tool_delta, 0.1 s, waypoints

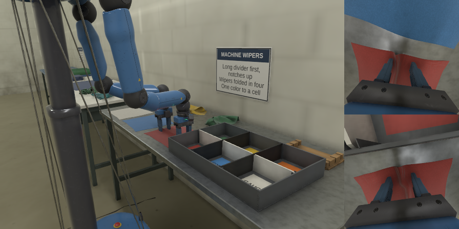R 41 498 1228, 0 100 0, -84 0 -55, 50. L -67 498 1387, 0 100 0, 83 0 55, 46. Base. Camera 512, -1 29 96, 100 5 0

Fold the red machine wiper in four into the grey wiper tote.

R500500503500499500490 L500499503500500500493 B500500500
